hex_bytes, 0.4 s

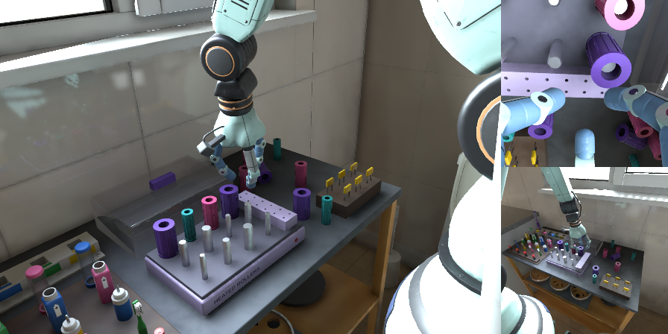R -28 374 695, 5 98 18, -37 -15 92, 39, tips 0 -27 147, 24 14 147, -23 14 147. Base. Camera 1272, -2 46 89, 100 5 0

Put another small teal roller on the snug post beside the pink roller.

3CE68D94A8EE8ED511BF58007F781182180980B7E080C80B800800800
